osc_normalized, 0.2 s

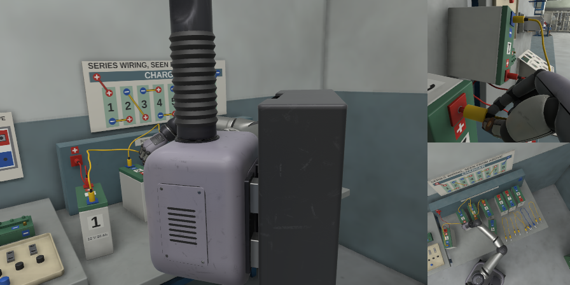R 424 -459 211, 57 -22 -79, 36 93 1, 0, tips 9 31 104, 14 45 104, 6 37 57, -8 34 51. Base. Camera -119 422 503, 31 -92 -22, -95 -31 -4

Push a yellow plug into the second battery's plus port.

[0.001, 0.003, -0.026, 0.000, 0.000, 0.000, 1.00, 0.000, 0.000, 0.000, 0.000, 0.000, 0.000, 0.000, 0.001, -0.007, 0.000, 0.000, -0.010, 0.000, 0.000, 0.000]
